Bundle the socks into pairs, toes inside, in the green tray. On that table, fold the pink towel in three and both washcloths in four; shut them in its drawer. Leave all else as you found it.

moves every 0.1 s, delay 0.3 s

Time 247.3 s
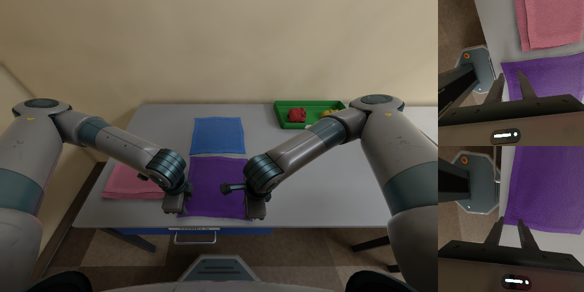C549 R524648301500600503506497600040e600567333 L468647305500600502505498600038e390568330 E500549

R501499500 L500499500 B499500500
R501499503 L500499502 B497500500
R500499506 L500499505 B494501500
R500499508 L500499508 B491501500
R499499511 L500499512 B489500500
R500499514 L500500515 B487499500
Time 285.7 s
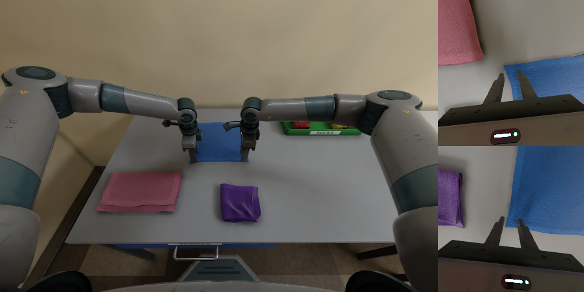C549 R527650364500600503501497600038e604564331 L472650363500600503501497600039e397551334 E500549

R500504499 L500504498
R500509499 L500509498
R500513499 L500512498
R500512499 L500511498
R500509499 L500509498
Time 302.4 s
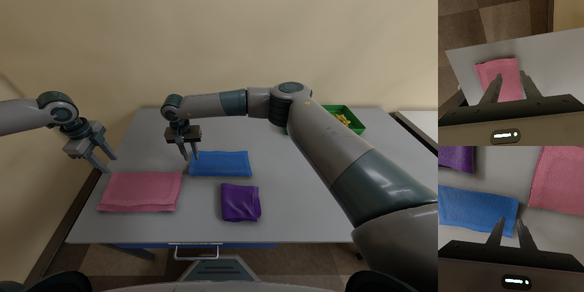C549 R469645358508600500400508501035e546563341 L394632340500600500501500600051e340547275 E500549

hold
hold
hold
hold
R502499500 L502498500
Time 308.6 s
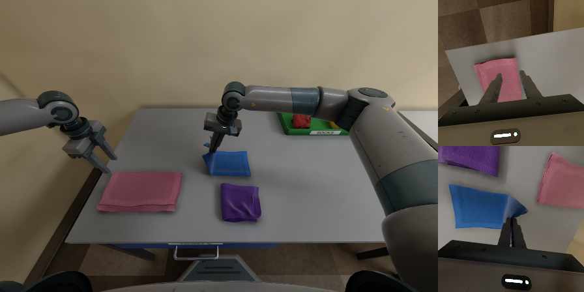C549 R495632359469595500405469501005e598565334 L394632340501600500501500600051e340547276 E500549

R532502498500500512500
R531504498500500512500
R531506498500500511500
R529508499500500511500
R528511499500500511500
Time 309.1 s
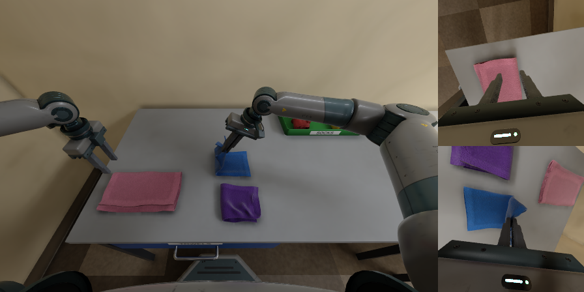C549 R508632358453588501412453501005e617571323 L393632340500600500501500600051e340547276 E500549

R526513499500500512500
R524515499500500512500
R522516499500500512500
R519518499500500512500
R516519499500500512500
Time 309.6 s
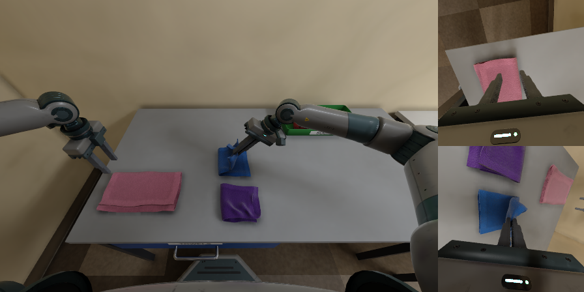C549 R519637358439580500420439501005e631578310 L393632340500600500501500600051e339547276 E500549

R513520498500500511500
R511521499500500511500
R508522499501501511500
R505519499501501511500e502520486
R503513499
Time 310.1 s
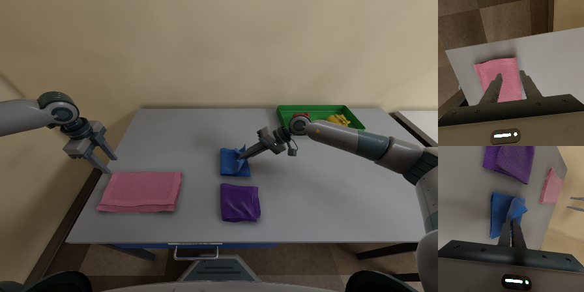C549 R526646358427569500431427501005e636587300 L393632340500600500501500600051e339547276 E500549

hold
R500501499
hold
hold
hold
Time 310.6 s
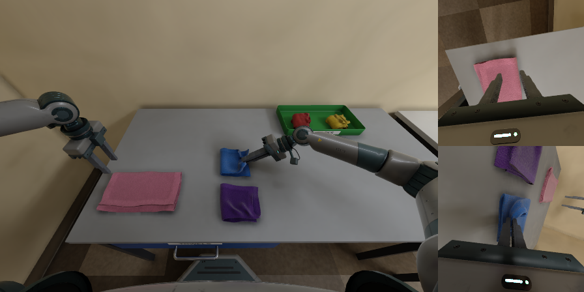C549 R527651358421562501438421501005e637592296 L393632340500600500501500600051e339547276 E500549

hold
hold
R498499498
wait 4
R500498499500499500510
R500497499500499500514
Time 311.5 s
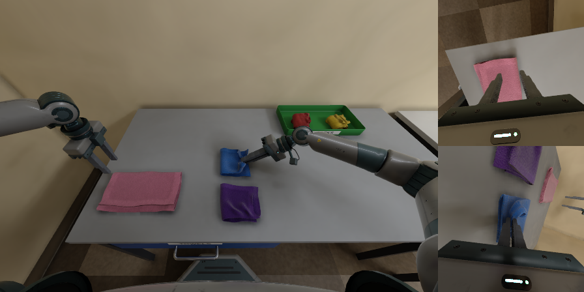C549 R526651358421562501438421501005e637592297 L393632340500600500501500600051e339547276 E500549

R500496500
R500495500500500500510
R500495499
R500496499
R500497499
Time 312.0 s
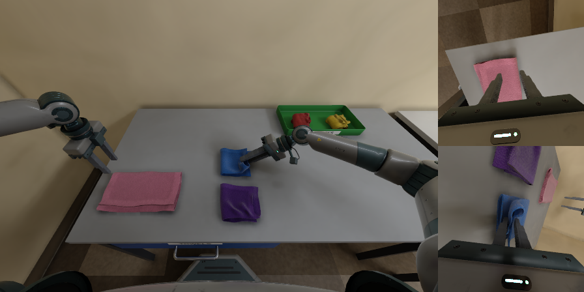C549 R526650358421562501438421500028e637592297 L393632340500600500501500600051e339547276 E500549

hold
hold
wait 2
R508492499
R516484499
R522478499
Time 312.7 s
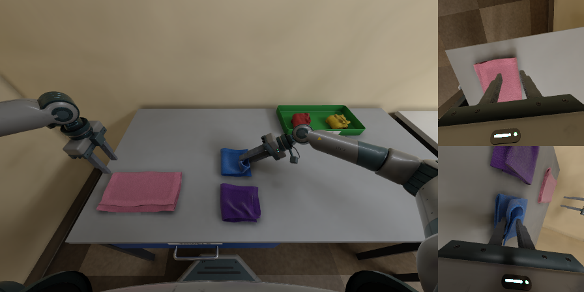C549 R526649358421562501438421500029e637591297 L393632340500600500501500600051e339547276 E500549

R524477499
R524478499
R522478499
R515484499
R508491499
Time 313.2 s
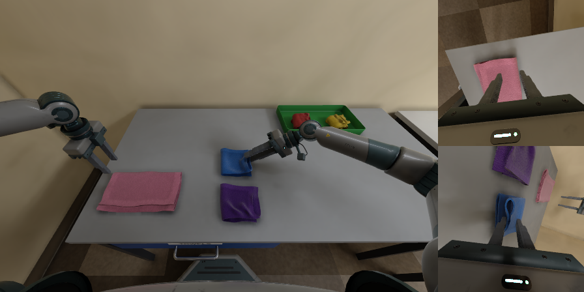C549 R533643358421562501438421500029e642587293 L393632340500600500501500600051e339547276 E500549

hold
hold
hold
hold
R493501499500500493500
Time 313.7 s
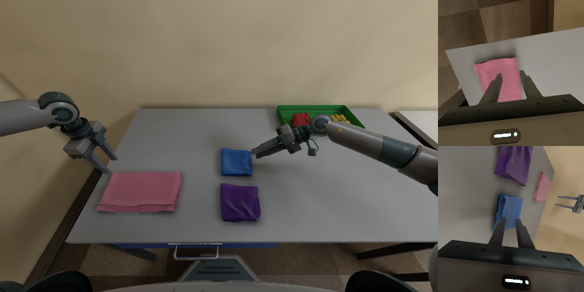C549 R538638358421562501438421500029e644585292 L393632340500600500501500600051e339547276 E500549

R485502499500500487503
R479502500500500482500
R478502501500500480504
R479502501500500479500
R479502500500500479500e470480540
R479503500500500480500
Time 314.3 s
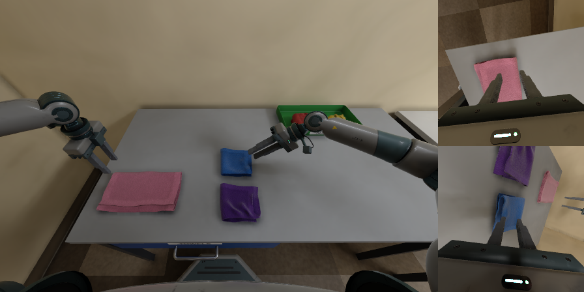C549 R533639358431572500428431501034e639581300 L393632340500600500501500600051e339547276 E500549

R479502500500500480504
R479503500500500480500
R479502500501500480500
R479503500501500479500
R479502501501500479503
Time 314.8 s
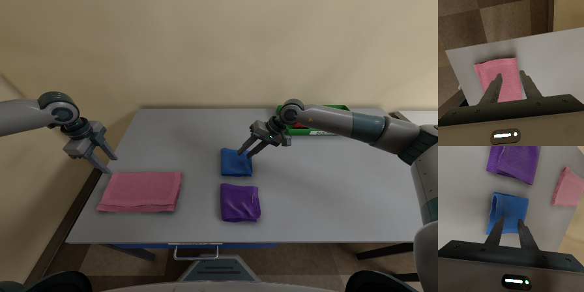C549 R524640358455589500411455501038e625573317 L393632340500600500501500600051e339547276 E500549

R479502501500500480500
R480502500500500480500
R480502500500500480500
R480503500500500480504
R479502500500500480500
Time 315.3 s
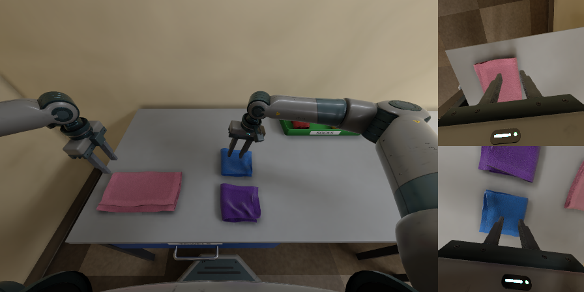C549 R515642359483599500401483501041e603567331 L393632340500600500501500600051e340547276 E500549

R480502500501500481500 L501499499
R486501500501500486500
R493500499
hold
hold
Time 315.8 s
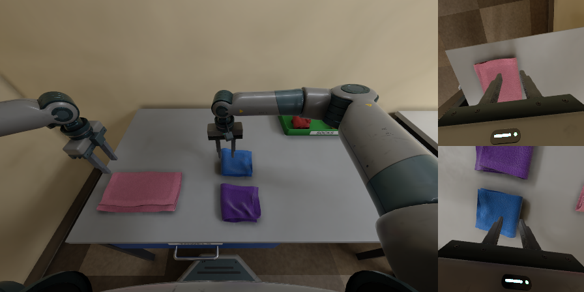C549 R506643360512599499401512501045e578563340 L394632340500600500501500600051e340547276 E500549

hold
hold
R500506499
R501512499
R501517499
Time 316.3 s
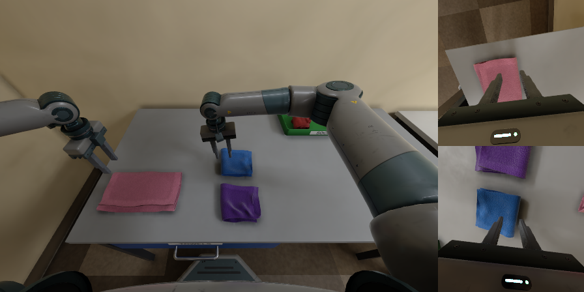C549 R505643360516599500401516501045e576562340 L394632340500600500501500600051e340547276 E500549

R502517499
R501516499
R501514499
R500512499
R501511499
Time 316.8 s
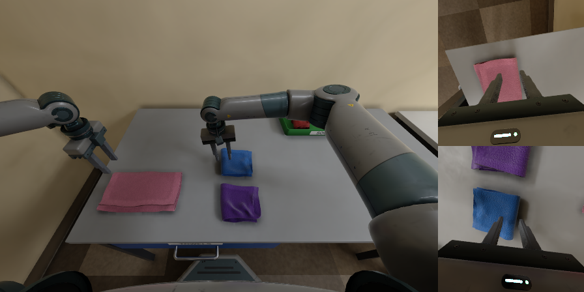C549 R505649360516599500401516501045e575566340 L394632340500600500501500600051e340547276 E500549

R501509499
R501507499
R501505499
R501505499
hold
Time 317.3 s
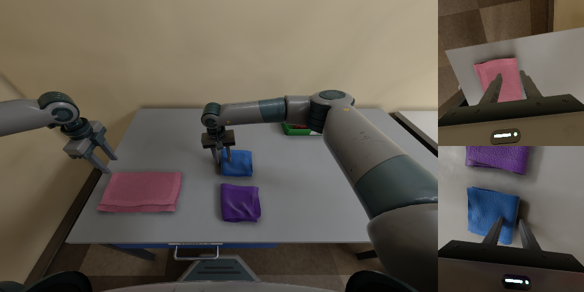C549 R505654360516599500401516501045e575569340 L394632340500600500501500600051e340547276 E500549

hold
hold
R502502499500500500495
R504502499500500499490
R505501499500500498500
R505502499500500497495
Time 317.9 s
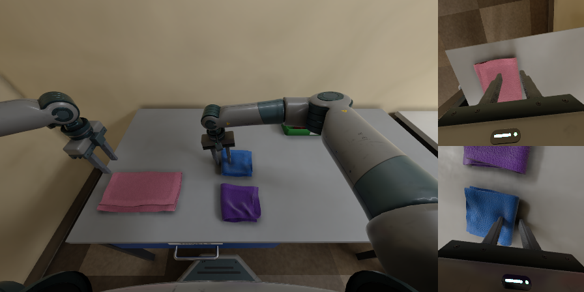C549 R505655360517599500401517501045e575570340 L394632340500600500501500600051e340547276 E500549

R506502499500500497500
R505502499500500496493
R506502499500500496500
R506502499500500495495
R506502499500500494500
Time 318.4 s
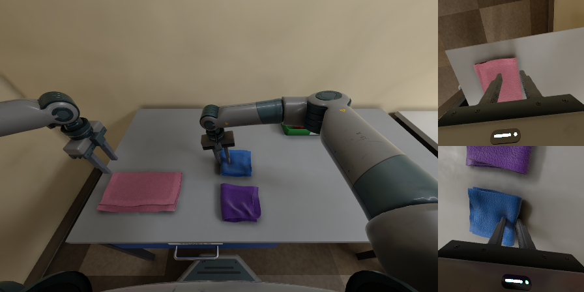C549 R507655360521598500402521501024e573569340 L394632340500600500501500600051e340547276 E500549

R505502499500500494490
R505502499500500496490
R504502499500500498494
R503502499500500499494
R502503499500500500495
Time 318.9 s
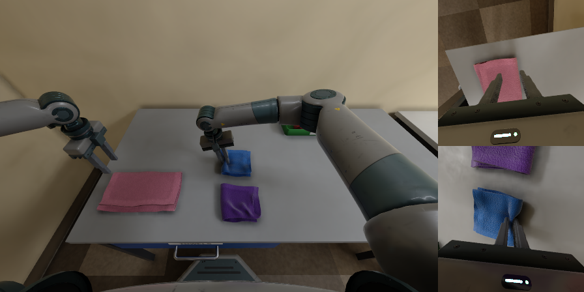C549 R508655360528596500404528501012e569568341 L394632340500600500501500600051e340547276 E500549

R502503499500500500495
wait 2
R503496499
R504488499
R506481499
R507477499
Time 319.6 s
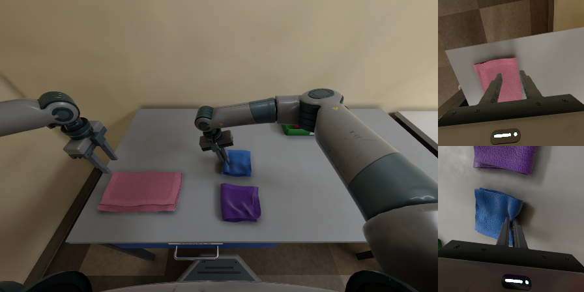C549 R508654360529596500404529500008e569568341 L394632340500600500501500600051e340547276 E500549

R508475499
R508475499
R508475499
R509475499
R511476499
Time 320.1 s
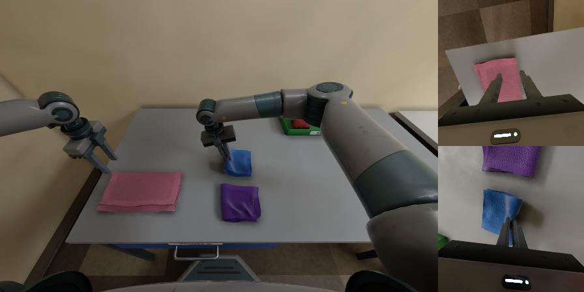C549 R511646360529596500404529500008e572562341 L394632340500600500501500600051e340547276 E500549

R512476499500501501500
R514475499
R516475499500500502500
R518475499500500502500
R518475499
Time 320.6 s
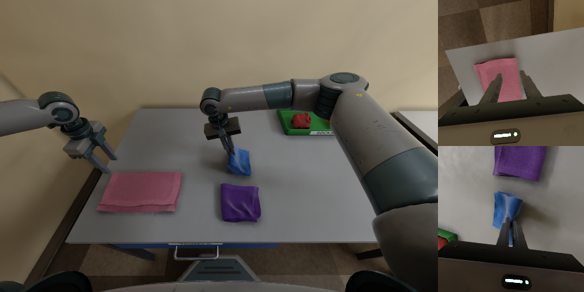C549 R515636359528596500404528501008e578556340 L394632340500600500501500600051e340547276 E500549

R516475499500500502500e517485496
R515475499500500502500e515484496
R513475499e516484495
R512476499499500502500e513486496 Le502500503
R510475499
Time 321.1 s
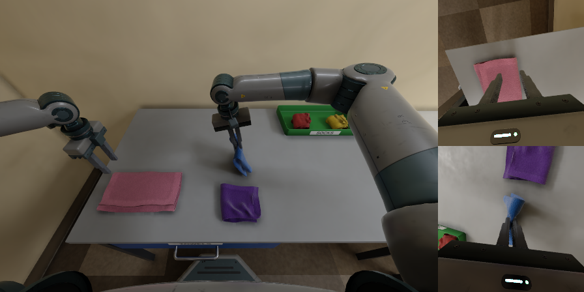C549 R521626360525597500403525501008e586550338 L394633340500600500501500600051e340547276 E500549

R508474499500500502500
R508474499500500502500
R507476499500500502500
R505483499
R503490499500501501500
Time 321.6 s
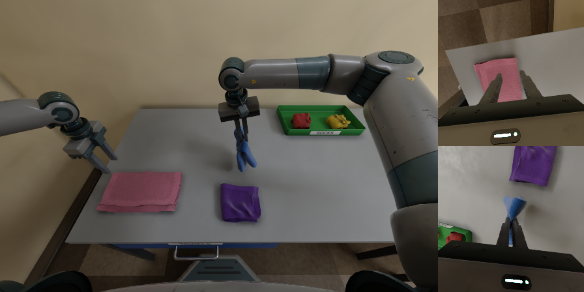C549 R525615359522597500403522500008e592543336 L394632340500600500501500600051e340547276 E500549

hold
hold
hold
hold
hold
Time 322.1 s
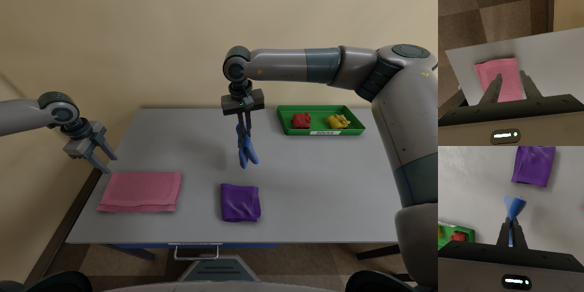C549 R526611359521598499402521501008e593541336 L393632340500600500501500600051e340547276 E500549

R501500499
R502500499
hold
hold
hold
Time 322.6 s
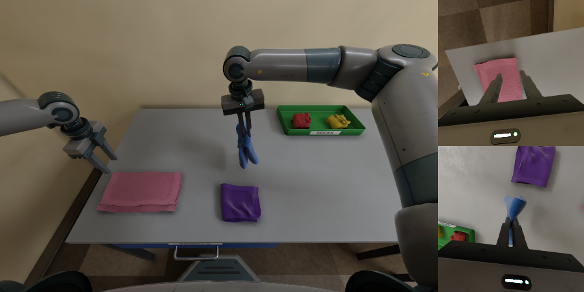C549 R526611359521598499402521501008e593541336 L393632340500600500501500600051e340547276 E500549

hold
hold
hold
hold
hold
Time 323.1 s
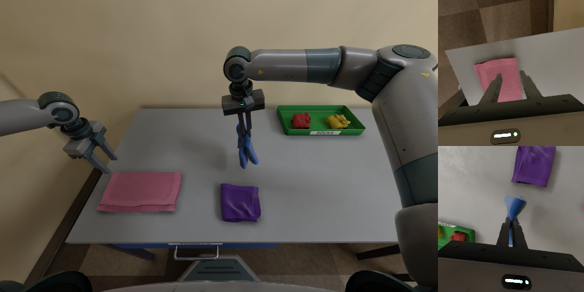C549 R526611359521598499402521501008e594541336 L393632340500600500501500600051e340547276 E500549

B497501500
B490502500
B478504500
B466507500
B456509500
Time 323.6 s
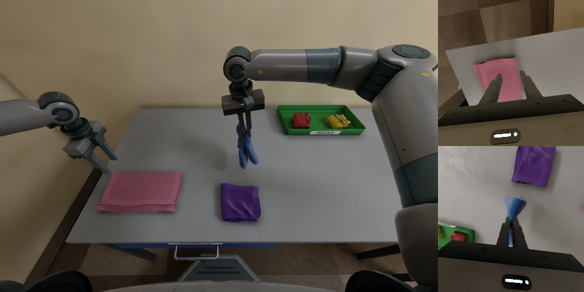C549 R526611359521598499402521501008e593541334 L393632339500600499501501600051e339547275 E500549

B448511500
B441512500
B436513500
B434513500
B434513500
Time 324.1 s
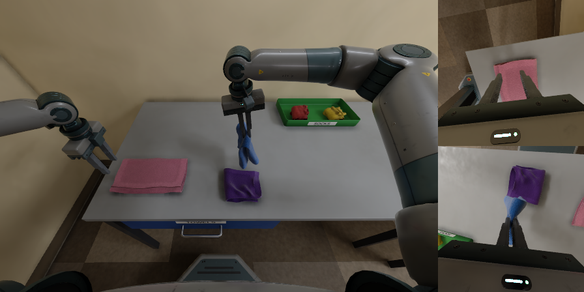C549 R526611359521598499402521501008e594541335 L393632339500600500501500600051e339547275 E500549

B435513500
B439513500
B445511500
B454509500
B463507500
